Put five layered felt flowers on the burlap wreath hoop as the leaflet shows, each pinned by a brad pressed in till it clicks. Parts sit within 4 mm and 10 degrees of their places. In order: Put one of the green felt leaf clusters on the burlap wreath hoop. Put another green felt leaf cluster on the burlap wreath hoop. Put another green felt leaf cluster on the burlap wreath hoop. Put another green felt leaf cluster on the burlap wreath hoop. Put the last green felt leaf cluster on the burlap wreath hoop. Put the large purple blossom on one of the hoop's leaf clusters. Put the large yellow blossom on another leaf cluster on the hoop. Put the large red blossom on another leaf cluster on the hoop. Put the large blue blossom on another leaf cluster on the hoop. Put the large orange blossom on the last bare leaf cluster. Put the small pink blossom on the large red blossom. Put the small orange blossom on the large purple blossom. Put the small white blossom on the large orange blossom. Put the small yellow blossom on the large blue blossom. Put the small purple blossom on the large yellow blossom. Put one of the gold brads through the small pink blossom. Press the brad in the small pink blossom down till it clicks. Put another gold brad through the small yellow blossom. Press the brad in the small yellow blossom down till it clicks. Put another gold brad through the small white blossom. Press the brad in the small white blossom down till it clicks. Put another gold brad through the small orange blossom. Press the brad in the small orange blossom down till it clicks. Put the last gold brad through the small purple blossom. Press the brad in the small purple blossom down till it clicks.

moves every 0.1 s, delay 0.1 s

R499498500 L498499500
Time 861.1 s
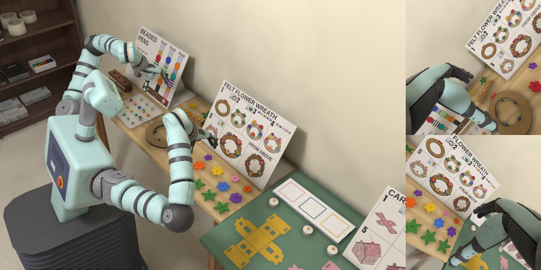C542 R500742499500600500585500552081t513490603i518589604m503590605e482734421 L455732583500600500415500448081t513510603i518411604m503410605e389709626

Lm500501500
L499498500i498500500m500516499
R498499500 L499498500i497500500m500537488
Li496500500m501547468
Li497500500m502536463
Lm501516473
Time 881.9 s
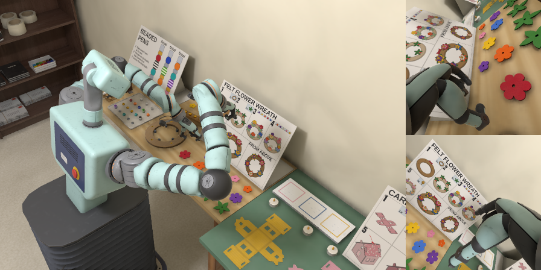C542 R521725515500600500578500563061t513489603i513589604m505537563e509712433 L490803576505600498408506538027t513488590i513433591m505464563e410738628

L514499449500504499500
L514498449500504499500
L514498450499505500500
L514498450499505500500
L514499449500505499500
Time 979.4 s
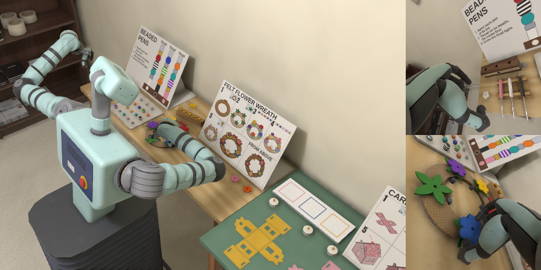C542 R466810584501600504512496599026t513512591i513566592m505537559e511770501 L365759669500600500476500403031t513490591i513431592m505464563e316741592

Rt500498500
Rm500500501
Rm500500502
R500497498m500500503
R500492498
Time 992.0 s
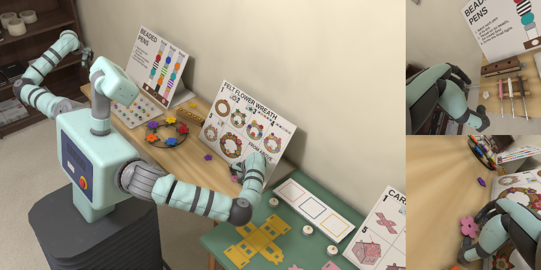C542 R537815531498600503449497586025t513513590i513565591m505537562e528758444 L365758669500600500476500403031t513490591i513431592m505464563e316741592

hold
Ri501495500
Ri501495500
Rt501503500i501495500
Ri501495500
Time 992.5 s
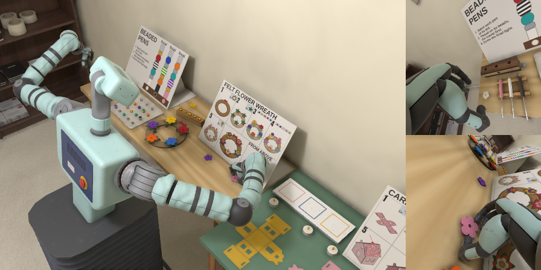C542 R537815531498600503449497586018t513516590i514558591m505537562e528758444 L365758669500600500476500403031t513490591i513431592m505464563e316741592

Rt501504501i500495501
Rt500500501i500499500m500500499
Rm500500498
R500500499
R500496499m500500498
R500490499
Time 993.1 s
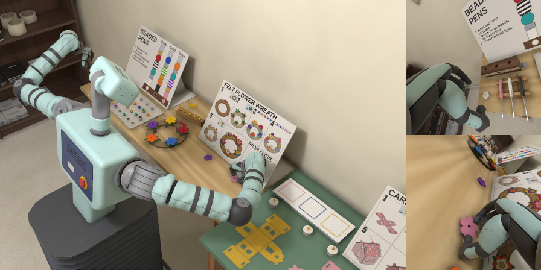C542 R537815531498600503449497586016t514518590i515556592m505537561e528758444 L365759669500600500476500403031t513490591i513431592m505464563e316741592

R499484500500501500500t500502499i500498499
R496481502500502500500e503487500
R491479509500504500500
R487480515500505500500
R484485519501505500500t500501500
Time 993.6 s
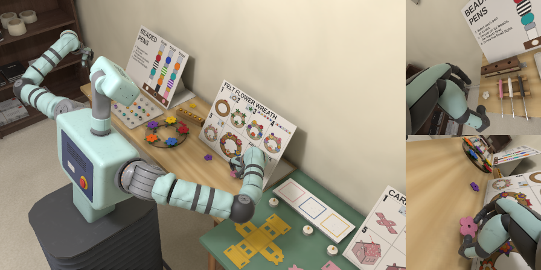C542 R535808533498600503452497588015t514518590i514556591m505537560e530753444 L365758669500600500476500403031t513490591i513431592m505464563e316741592

R482489521501505500500
R481493523500505500500
R481496523500506500500
R481497523501506500500
R481497522501505500500
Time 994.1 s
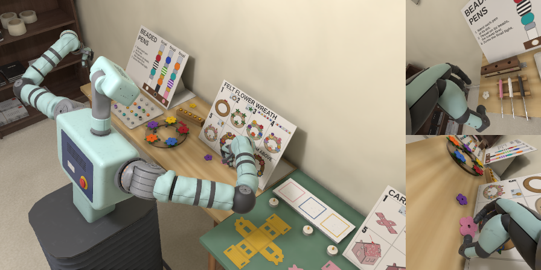C542 R525803546499600503462497592015t514518591i514556591m505537560e531751452 L365758669500600500476500403031t513490591i513431592m505464563e316741592

R480497522500505500500
R481498523500505500500
R481498523501505500500
R481498522501506500500
R481498522501506500500
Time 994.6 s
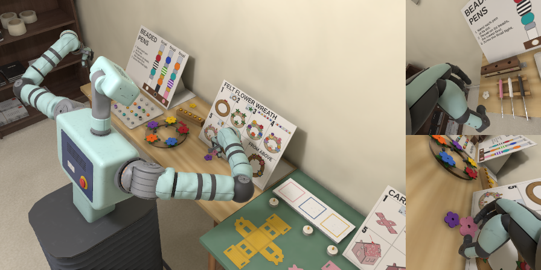C542 R515802559499600503471497596015t514518591i514556591m505537560e531752464 L365759669500600500476500403031t513490591i513431592m505464563e316741592

R481498522500505500500
R481498523500505500500
R481498523501506500500
R481498522501505500500
R481497522501505499500
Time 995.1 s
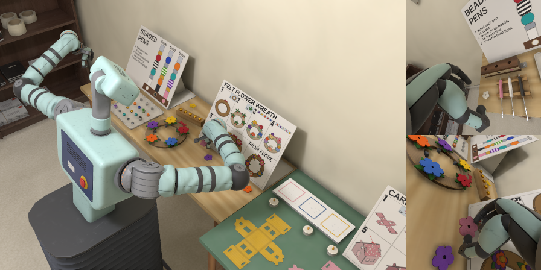C542 R505802573499600503482497598015t514518591i514556591m505537560e529754478 L365759669500600500476500403031t513490591i513431592m505464563e316741592

R481498522501506499500
R480498522500505500500
R480497523500505500500
R481497523501506500500
R481498522501506500500
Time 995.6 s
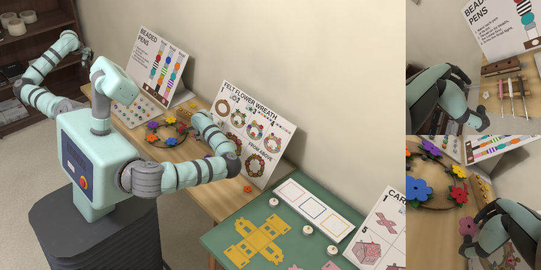C542 R494802586499600503492497600015t514518591i514556591m505537560e523754493 L365758669500600500476500403031t513490591i513431592m505464563e316741592

R481498522501505500500
R481498523501505499500
R481498522500505499500
R484497518501505500500
R488498513501504500500
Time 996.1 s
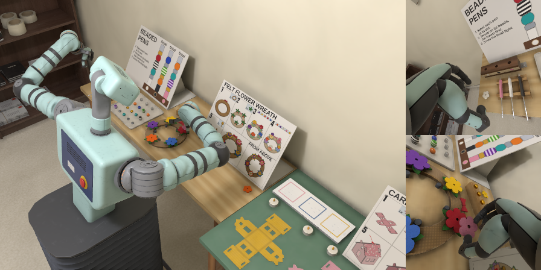C542 R484802600500600503502497600015t514518591i514556591m505537560e513755507 L365759669500600500476500403031t513490591i513431592m505464563e316741592

R493498507
hold
hold
hold
R501504498
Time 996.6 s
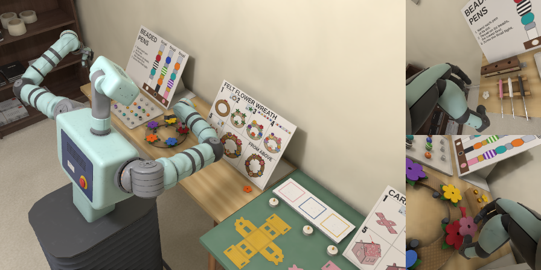C542 R481801604500600503506497600015t514518591i514556591m505537560e509755511 L365758669500600500476500403031t513490591i513431592m505464563e316741592

R502510498
R502513499
R502512499501501500500
R501509498e498503501
R500506498
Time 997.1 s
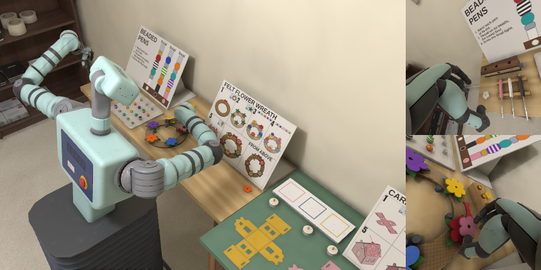C542 R482807604500600504506496600015t514518591i514556591m505537560e509758511 L365759669500600500476500403031t513490591i513431592m505464563e316741592

hold
hold
hold
R500499499i500499500
Ri500499500
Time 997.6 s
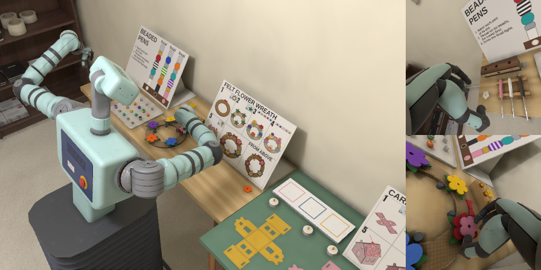C542 R482809604500600504507496600015t514519591i514556591m505537560e509758510 L365759669500600500476500403031t513490591i513431592m505464563e316741592

Rt500499500i500501500
Rt500498500i500502500
Rt500497500i500503500
Rt500496500i500503500
Rt499498500i499504500m500500501
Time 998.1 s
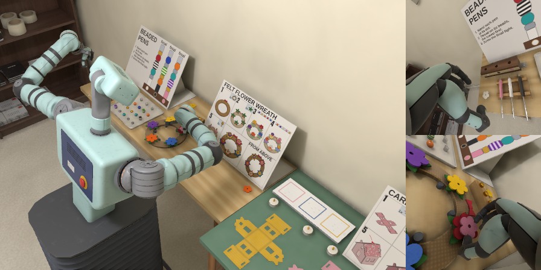C542 R482809604500600504507496600018t514517591i514558592m505537560e509758510 L365759669500600500476500403031t513490591i513431592m505464563e316741592

hold
R500495499t500501500m500500502
R500491499
R502487496500499500500t500499500i500503500
R505484491t500498500m500500501
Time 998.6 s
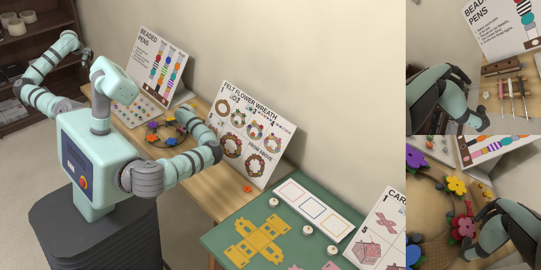C542 R482808604500600504507496600021t513515591i514562592m505537561e509757511 L365758669500600500476500403031t513490591i513431592m505464563e316741592

R511483484500498500500
R517483476500496500500
R524482468500496500500
R529482462499496500500
R531482459499496500500
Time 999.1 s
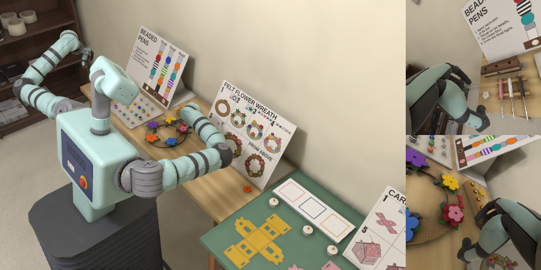C542 R489799594500600505502495600025t513513591i514565592m505537562e519753500 L365759669500600500476500403031t513490591i513431592m505464563e316741592

R532482459499496501500
R532483458499496501500
R532485458499496500500
R532488458499496500500
R533492457499496500500
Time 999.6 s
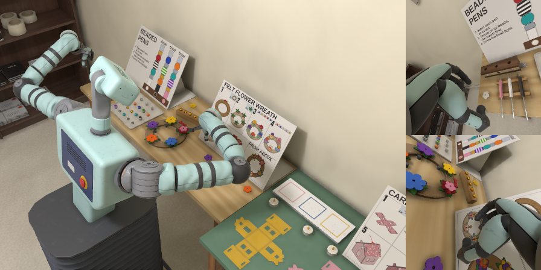C542 R506790572500600504494496600025t513513591i514565592m505537562e530747476 L365758669500600500476500403031t513490591i513431592m505464563e316741592

R534497456499496500500
R534502457500496501500
R533508457500496501500
R533512457499496500500
R532514458499496500500
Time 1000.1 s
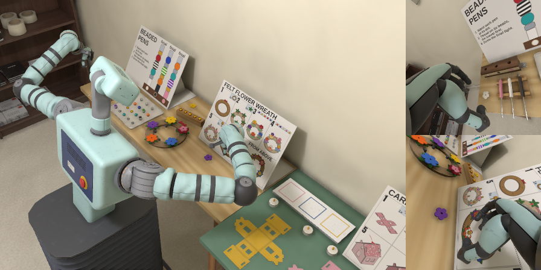C542 R524791548499600504486495599025t513513591i514565592m505537562e532744450 L365758669500600500476500403031t513490591i513431592m505464563e316741592

R532515459499496500500
R532516459499496500500
R531517460500496500500
R527519464500496500500
R521520471499496500500
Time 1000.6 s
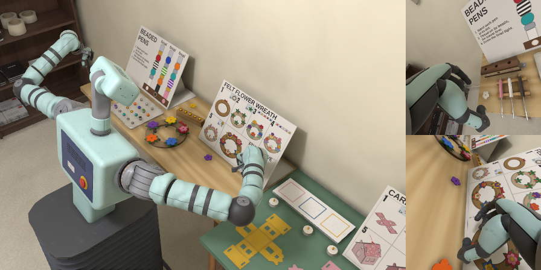C542 R542800526499600504479496598025t513513591i514565592m505537562e528745433 L365758669500600500476500403031t513490591i513431592m505464563e316741592

R515519480499497499500
R508517489500497499500
R503512495
hold
hold
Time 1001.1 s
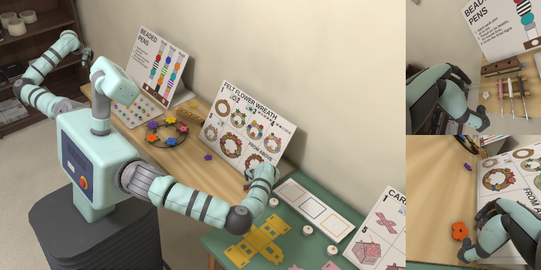C542 R549810516499600504473496596025t513513591i514565592m505537562e526750430 L365758669500600500476500403031t513490591i513431592m505464563e316741592

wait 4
R499499499
hold
hold
R500504499e501500503
R500510499 Le501502501
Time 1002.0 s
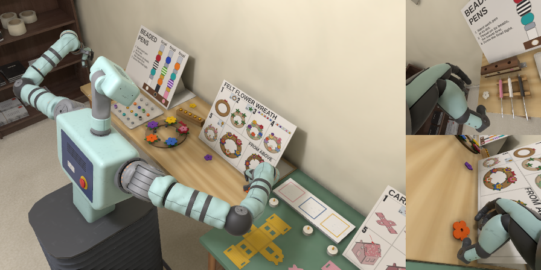C542 R549810516499600503473497596025t513513591i514565592m505537562e526750429 L365758669500600500476500403031t513490591i513431592m505464563e316741592

R499510499
R499508499
R500505499
R499504499
hold
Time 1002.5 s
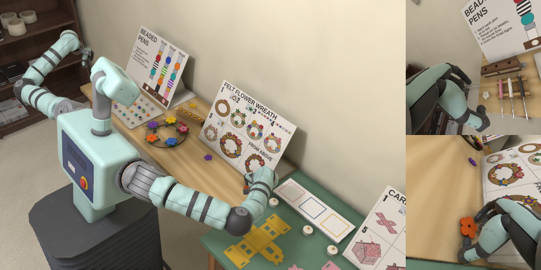C542 R549815516499600503473496596025t513513590i514565592m505537562e526752430 L365758669500600500476500403031t513490591i513431592m505464563e316742592

R500501499500500501500
Rt501502500i500497500
R500501500t501505500i500495500
hold
Ri501495500
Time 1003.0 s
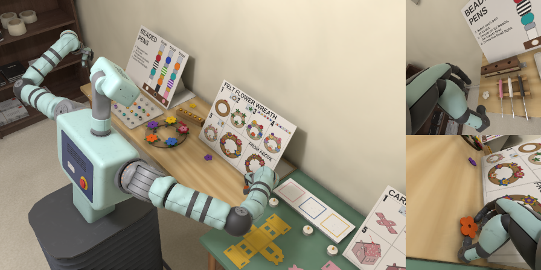C542 R549815516499600503473496596021t513516590i514562592m505537562e526753431 L365758669500600500476500403031t513490591i513431592m505464563e317742592

Ri501495500
Ri501495500
Rt500503500i500495500
Rt500500501i500499500
Rm500500499
R500496499t500499500m500500498
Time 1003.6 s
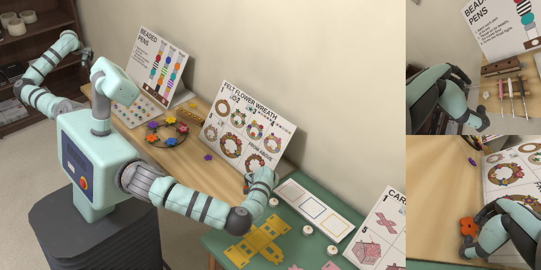C542 R549815516499600503473496596015t513518590i514556592m505537562e526753431 L365758669500600500476500403031t513490591i513431592m505464563e317742592

R500492498
R500492498t500502500i500498500m500500498
R499496499
hold
Ri500498499
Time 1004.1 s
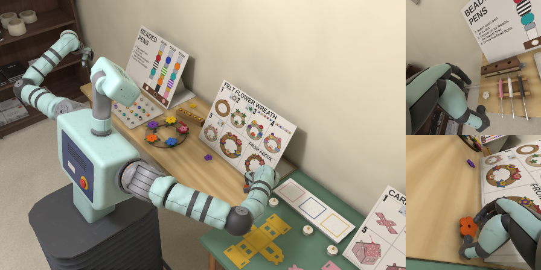C542 R549813516499600503473496596015t513519591i514557592m505537560e526751430 L365758669500600500476500403031t513490591i513431592m505464563e316742592

R499497500
R498491501500501500500
R496484502500502499500
R490480507
R484479513500502500500
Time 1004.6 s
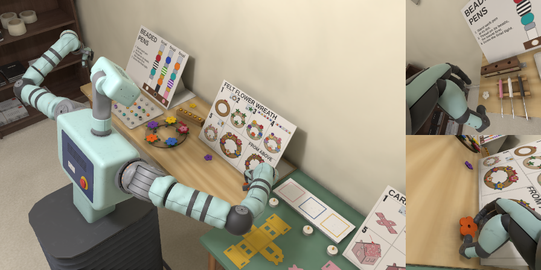C542 R548810517499600503475497597015t513519591i514557592m505537560e526749430 L365758669500600500476500403031t513490591i513431592m505464563e316742592

R480484517
R478489519500502500500
R477493520
R476496520501502501500
R476497520501502501500
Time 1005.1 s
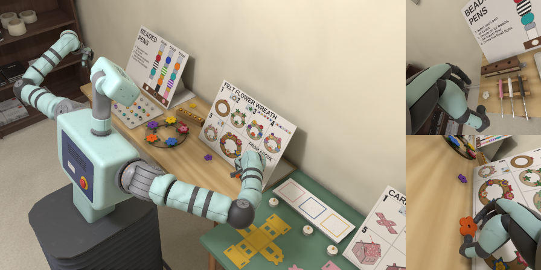C542 R537803527500600503478497597015t513519591i514557592m505537560e528747433 L365758669500600500476500403031t513490591i513431592m505464563e316742592

R476498520500502500500
R477498520500502500500e504501519
R477498520501502500500
R476498520501502500500
R476499520500502500500
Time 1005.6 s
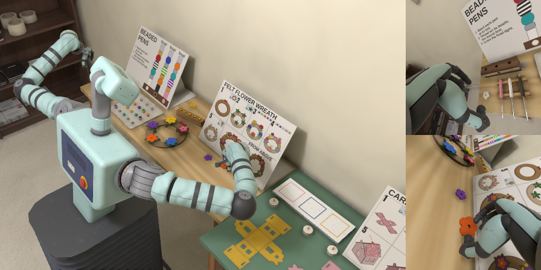C542 R525802539499600503482497598015t513519591i514557592m505537560e530748442 L365758669500600500476500403031t513490591i513431592m505464563e316741592

R476498520500502500500
R476498520
R476498519501502500500
R477498520501502500500
R477498520500502500500
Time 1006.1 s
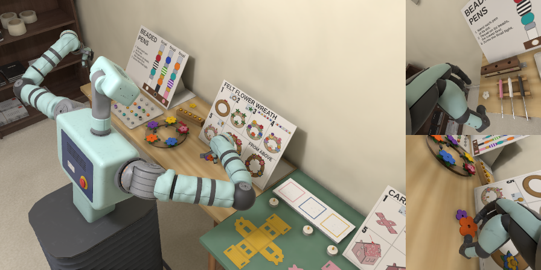C542 R512802551500600503486497599015t513519591i514557592m505537560e531752455 L365759669500600500476500403031t513490591i513431592m505464563e316741592

R476498519500502500500
R476498519501502500500
R477498520501502500500
R477498520500502500500
R476498519500502500500
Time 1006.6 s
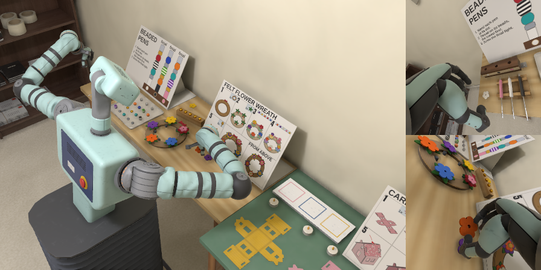C542 R499802563500600503490497599015t513519591i514557592m505537560e530756470 L365758669500600500476500403031t513490591i513431592m505464563e316741592

R476498520
R476498520501502500500
R477498519501502500500
R477498519501502500500
R476498519500502500500
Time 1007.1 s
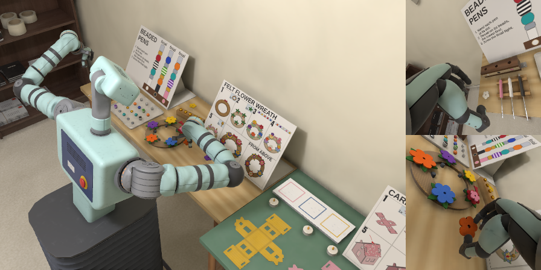C542 R486802575500600503493497600015t513519591i514557592m505537560e525758486 L365759669500600500476500403031t513490591i513431592m505464563e316741592

R477498520500502500500
R477498520501502500500
R476498519501502500500
R476498519501502500500
R477498520501502500500
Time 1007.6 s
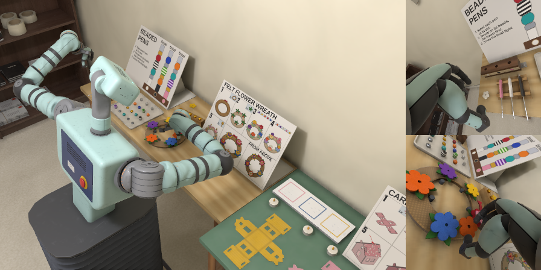C542 R473802587500600503497497600015t513519591i514557592m505537560e517759501 L365759669500600500476500403031t513490591i513431592m505464563e316741592

R477498520501502500500
R477498519500502500500
R477497519500502500500
R476498519501502500500
R476498519501502500500
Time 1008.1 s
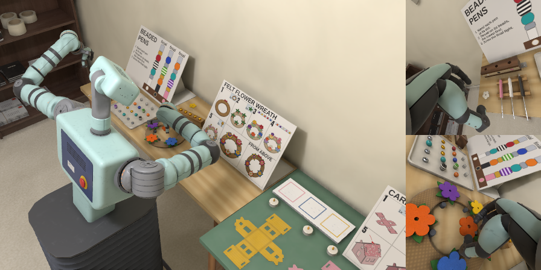C542 R460802599500600502501498600015t513519591i514557592m505537560e505759514 L365759669500600500476500403031t513490591i513431592m505464563e316741592

R477498520501502500500
R477498520501502500500
R477497519501502500500e472488519
R480498516e476482517
R485498512501501500500e480484513
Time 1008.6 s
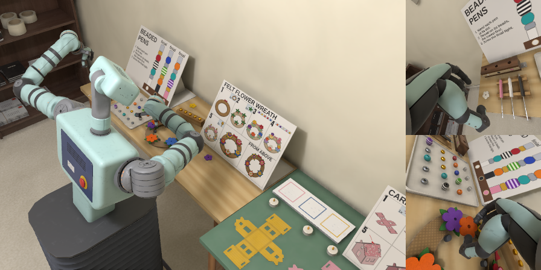C542 R448802611500600502505498600015t513519591i514557592m505537560e490756525 L365759669500600500476500403031t513490591i513431592m505464563e316741592

R492497506e488491507
hold
hold
hold
hold
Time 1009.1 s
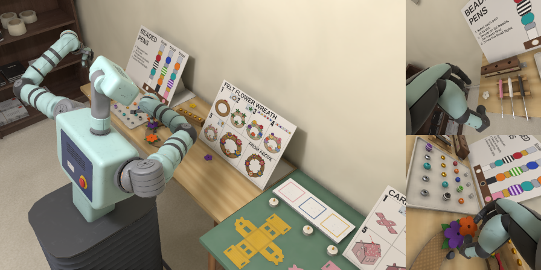C542 R443802614500600503506497600015t513519591i514557592m505537560e485752528 L365758669500600500476500403031t513490591i513431592m505464563e316741592

hold
R500504498500501499500
R501510497e498500501
R501511497501501500500e499499501
R501510498501501500500e498500501
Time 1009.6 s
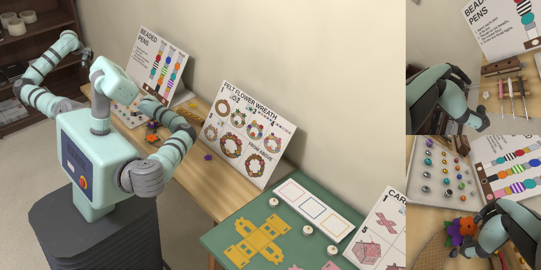C542 R444805614501600503507497600015t513519591i514557592m505537560e485752528 L365759669500600500476500403031t513490591i513431592m505464563e316741592

R501508498500501500500e496499502
R501506498e496498502
R500502499
hold
hold
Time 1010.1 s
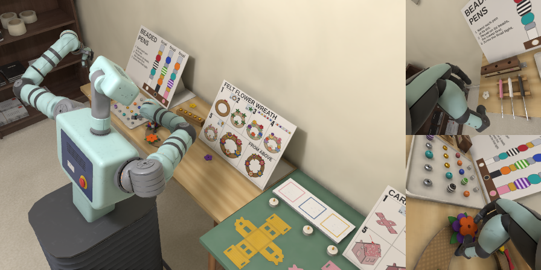C542 R444809614501600503508496600015t513519591i514557592m505537560e484751529 L365758669500600500476500403031t513490591i513431592m505464563e316741592

hold
hold
R500498498
hold
R500498498
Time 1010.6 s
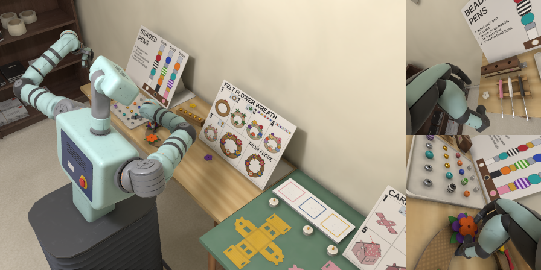C542 R444809614501600503508497600015t513519591i514557592m505537560e484751529 L365759669500600500476500403031t513490591i513431592m505464563e316741592

hold
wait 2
Ri500499500 Lt500496500i500504500
Rt500500499i500499500 Lt500499500i500502500m500500499
Rt500499500i500501500 Lm500499500
Rt500498500i500502500 Lt500499499i500501499
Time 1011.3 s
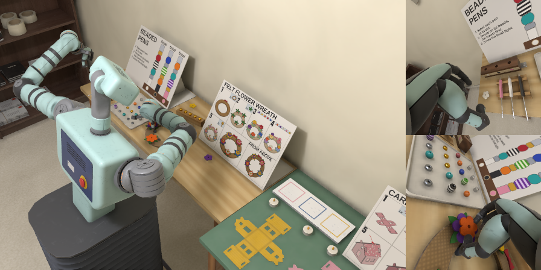C542 R444809614501600503508497600015t513519591i514557592m505537560e484751529 L365759669500600500476500403028t513489591i513433592m505464562e316741592

Rt500497500i500503499 Lt500497499i500503499m500500499
Rt500497500i500503500 Lt500498500i500501500m500501500
Ri500504500m500500501 Lt500498500i500502500m500500499
Rt500499500i499503500m500500502 Lt500499500i500500501m500500501
R500496498t500501500 L499500500500499500500
R500491498t500501500m500500502e500492502 L498505504500498500500
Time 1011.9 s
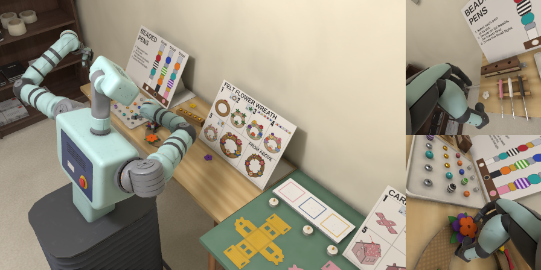C542 R444809614501600503508497600021t513515591i514562592m505537560e484751529 L365759669500600500476500403024t513486590i513435591m505463562e316741592

R503487496500501500500e504488501 L496512510501497500500t500501500
R509486493500502500500e511489498 L494518515501495500500i500500499
R517486487500503500500 L493523519501494500500
R525486481500505500500 L492529523501494500500
R533487476500506500500 L491532526502494500500
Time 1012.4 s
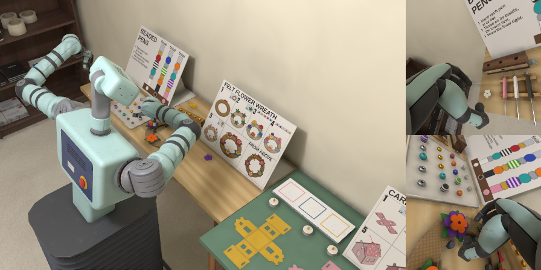C542 R448803611501600504511496599021t513516591i514563591m505537562e490746527 L362767677500600500483500401025t513487590i513435591m505463563e318743594

R540488471499506500500 L490533527502494500500
R543488468499506500500 L490534527502494500500
R544489468499506500500e535488471 L490534527502494500500e517513516
R544490468499506501500 L490534527502494500500e520516518
R544489468498506501500 L490535526502494500500e522518517
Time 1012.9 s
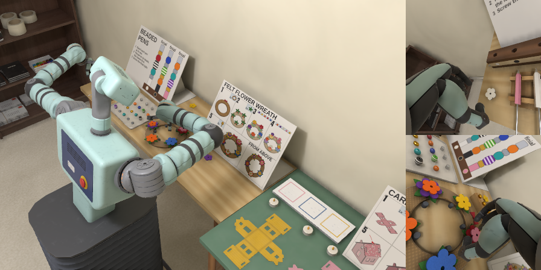C542 R469797596501600504522496597021t513516591i514563591m505537562e510740513 L358787693500600501495501400025t513487590i513435591m505463563e325748601

R544489468498506500500 L491534522502494500500
R544489469499506500500 L494529517502494500500
R544490468499507500500 L496523510502494501500
R544489467499507500500 L498517505502495501500
R543489465499506500500 L499511501501497500500
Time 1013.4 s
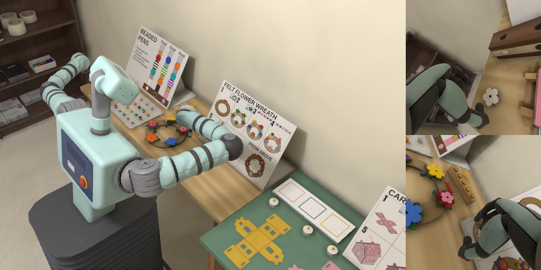C542 R493792579501600503533497594021t513516591i514563591m505537562e526735493 L354805704500600503506503400025t513487590i513435591m505463563e335757608

R540490463499506500500
R537492460499506500500 L499499499
R533494457499506500500e508489455
R530496453499506500500
R526497451499506500500
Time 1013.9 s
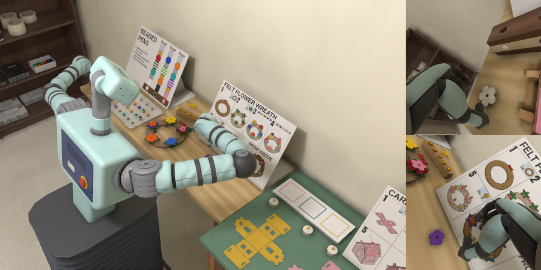C542 R514788558501600503544497590021t513516591i514563591m505537562e533730467 L353808705500600503508503400025t513487590i513435591m505463563e337759608

R523497449499506500500
R521498448499507500500
R520499448499507500500 L500498498
R520499448499506500500
R520499448499506500500
